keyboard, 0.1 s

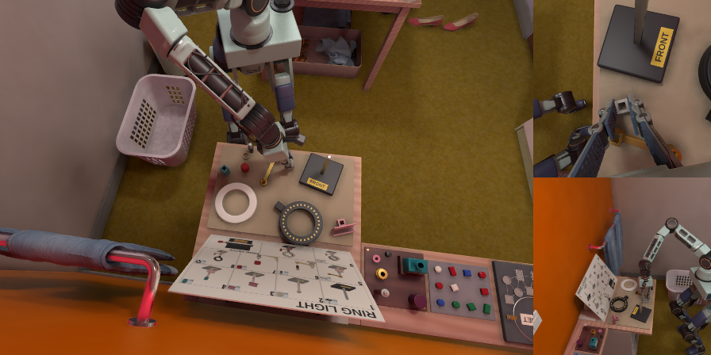R 58 831 370, 33 94 4, 12 0 -99, 21. Base. Camera 1648, -2 94 35, 100 2 0

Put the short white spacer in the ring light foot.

> r8 x7
